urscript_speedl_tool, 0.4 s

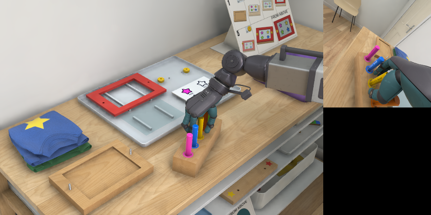R 135 766 1000, 0 100 0, -90 0 -43, 38, tips 15 21 122, 24 74 123, 6 74 123, -9 31 78, -18 32 70. Base. Camera 842, 2 56 83, 100 -3 0

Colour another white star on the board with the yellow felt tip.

speedl(in_tool([0.002, 0.000, 0.003, 0.00, 0.00, 0.00]), a=5)
rq_move(161)
set_thumb([0.001, 0.011, 0.000])
set_index([-0.004, -0.006, 0.000])
set_middle([-0.002, -0.006, 0.000])
set_ring([0.000, 0.000, 0.000])
set_little([0.000, 0.000, 0.000])
set_base([0.000, 0.000, 0.000])
